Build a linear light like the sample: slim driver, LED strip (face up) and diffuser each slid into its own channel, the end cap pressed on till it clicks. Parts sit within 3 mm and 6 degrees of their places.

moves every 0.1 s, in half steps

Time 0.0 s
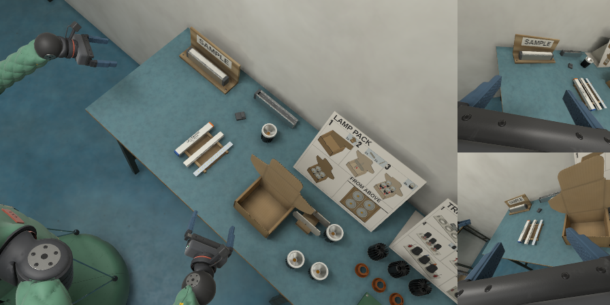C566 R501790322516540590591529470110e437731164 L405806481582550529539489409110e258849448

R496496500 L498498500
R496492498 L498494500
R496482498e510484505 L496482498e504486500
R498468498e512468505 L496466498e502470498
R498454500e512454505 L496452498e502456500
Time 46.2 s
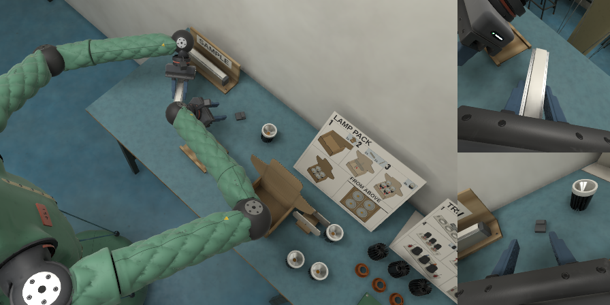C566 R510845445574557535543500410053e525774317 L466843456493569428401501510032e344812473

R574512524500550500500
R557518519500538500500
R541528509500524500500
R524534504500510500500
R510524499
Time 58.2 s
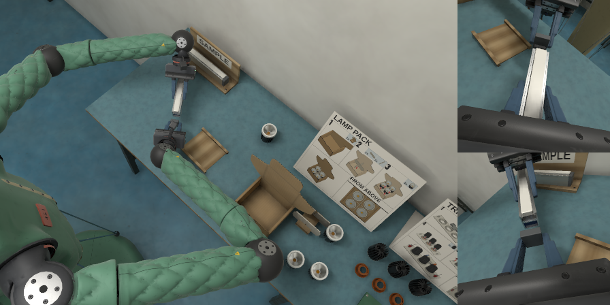C566 R463845430509553584599499490031e533777290 L466843456493569428401501510032e344812473

R502498522
hold
hold
hold
hold
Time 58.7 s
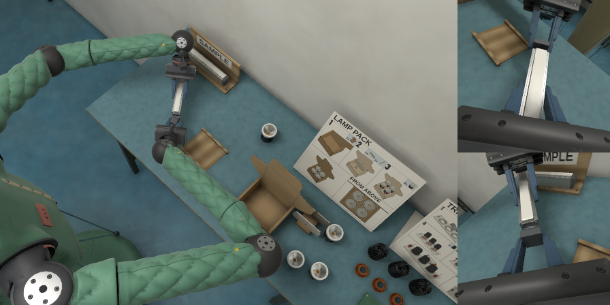C566 R463845433509553584599499490031e533777293 L466843456493569428401501510032e344812473

R500498504
R499500512
R499500514
R499498512
R499496510
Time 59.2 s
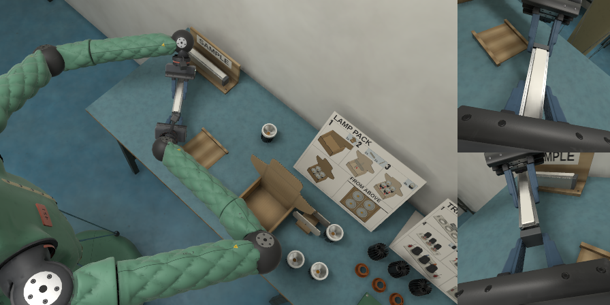C566 R463846436509554584599499490031e532777295 L466843456493569428401500510032e344812473

R501494512
R501496514
R503498514
R503498512
R503498512
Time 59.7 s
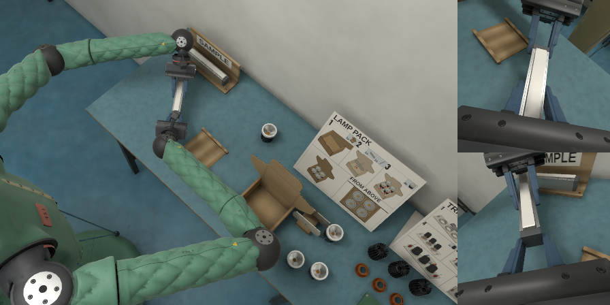C566 R464845438509553584600499490031e532777297 L466843457493570429400501510032e344811474

hold
R501498508
R500496500
R499496492
R499498486
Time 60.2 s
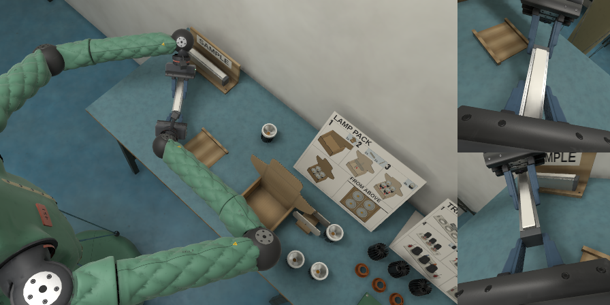C566 R464845438509554584599499490031e532777297 L466843456493570429401501510032e344812473

R499498484
hold
R499496490
hold
hold
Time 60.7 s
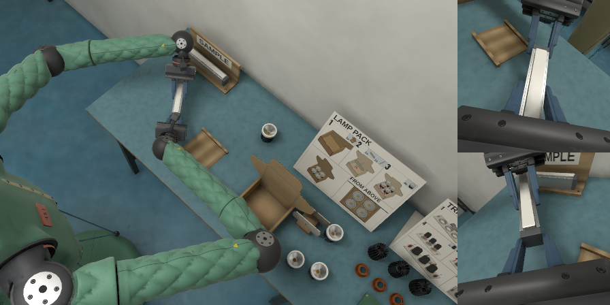C566 R464845436509554584599499490031e532777296 L466843455493569428401501510032e344812473

hold
R500496498
R500496502502500498517
hold
hold
hold
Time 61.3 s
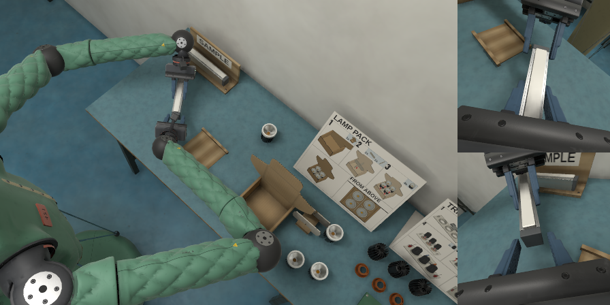C566 R464845437509553584599498490048e532777296 L466843456493569428401501510032e344812473

R498496494
R496492470500500502500
R493484441
R490468417502498502500
R489450405 L498498498
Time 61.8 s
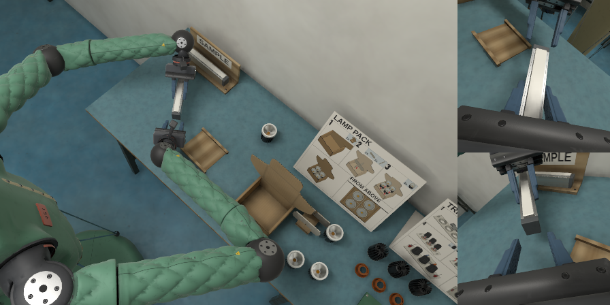C566 R463842427509553584600499490048e534776287 L466843456493569428401501510032e344812473

R489440405 L498520498502496502500
R489436411 L498546498502494502500
R492448429 L498566498502494500500
R494460447 L498570500500496500500
R496478474 L500556500
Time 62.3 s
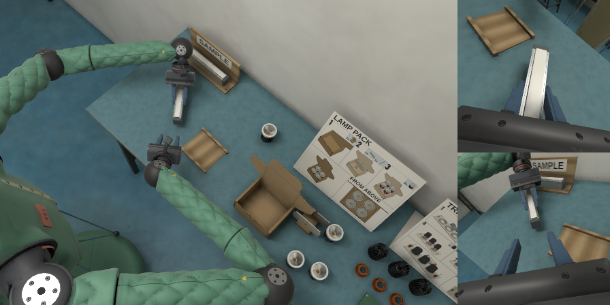C566 R460829407508553585600500491048e538768270 L465856456495569428400499506032e343816471

L500538498502500500526
L500516498502500500500
hold
hold
hold
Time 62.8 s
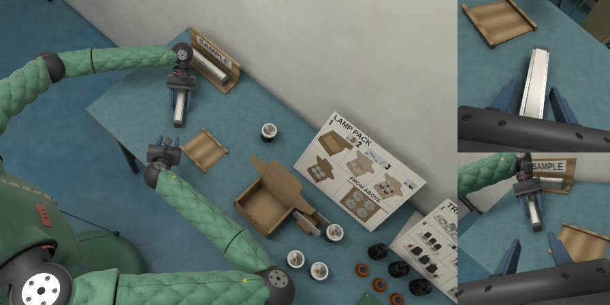C566 R460828406508553585600500491048e538768269 L465861456495569428400499506058e344818470

hold
hold
hold
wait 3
L500474506
L499448514500498498500
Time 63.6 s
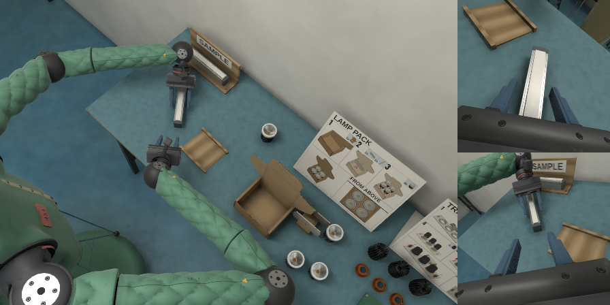C566 R460828406508553585600500491048e538768269 L465858457495570428400499506058e344817470

L500422526
L499412532
L501406538
L501414538e520440530
L502430530e520442528
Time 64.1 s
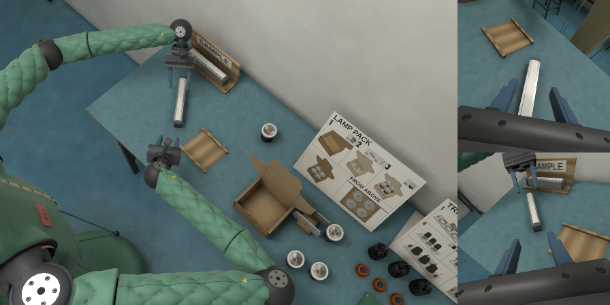C566 R460828406508553585600500491048e538768269 L466837466496570428400500505058e344807476

L500448522
R498498496 L499472510
hold
hold
hold
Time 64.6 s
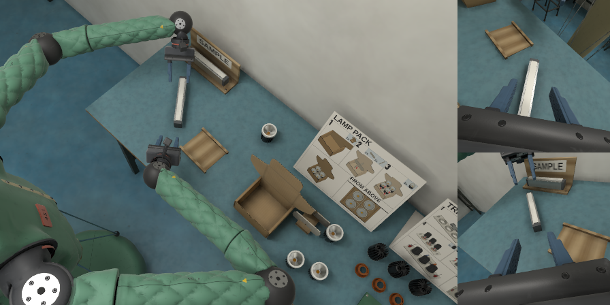C566 R460828406508553585600500491048e538768269 L466832468496570428400500505058e344802479

hold
hold
hold
hold
hold
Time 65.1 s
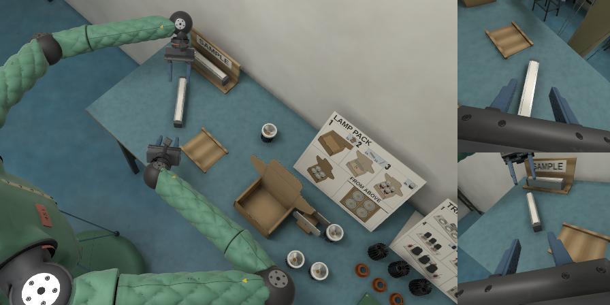C566 R460828406508553585600500491048e538768269 L466832468496570428400500505058e344802479

done
